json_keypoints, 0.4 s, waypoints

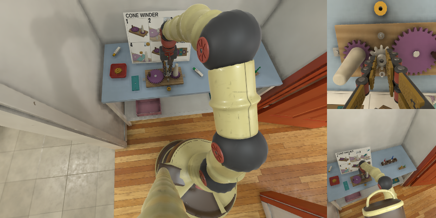R 560 307 80, -1 0 -100, -36 93 0, 17. Camera 31 208 785, 35 8 -93, 23 -97 0
{"arm": {"points": [560.8, 307.7, 199.6, 566.8, 289.9, 79.7, 553.5, 324.5, 79.6]}}

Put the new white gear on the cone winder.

{"arm": {"points": [561.0, 308.1, 189.4, 563.9, 298.2, 69.5, 556.6, 317.3, 69.4]}}
